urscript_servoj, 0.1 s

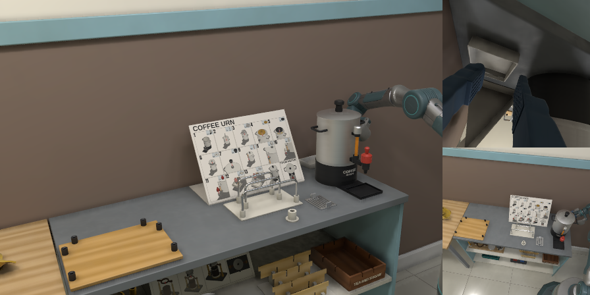R joints 4 59 49 42 89 -114, 731 114 885, -15 68 -71, -98 -21 1, 44. Torso joints 43. Base. Camera -747 1251 1550, 87 -37 -33, -40 -91 -4
servoj([0.0750, 1.0332, 0.8485, 0.7362, 1.5455, -1.9917])
rq_move(130)
set_torso([0.043])
set_base([0.000, 0.000, 0.0000])

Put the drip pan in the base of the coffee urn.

servoj([0.0715, 1.0351, 0.8524, 0.7370, 1.5402, -1.9927])
rq_move(182)
set_base([0.000, 0.000, -0.0001])
